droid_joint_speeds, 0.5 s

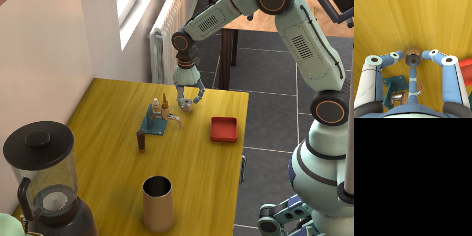R joints 13 19 105 3 48 -152, 443 -105 938, -1 0 -100, -74 67 1, 45, tips 0 -31 146, 26 15 146, -26 15 146. Torso joints 243. Base. Camera 170 1170 1906, 18 -76 -63, -97 -22 -1

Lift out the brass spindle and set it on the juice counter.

[-0.03, -0.25, -0.26, -0.02, 0.50, -0.15, 0.66, 0.000, 0.002, 0.000, 0.000, 0.000, 0.000, 0.000, 0.000, 0.000, 0.000, 0.000, 0.000, 0.000]
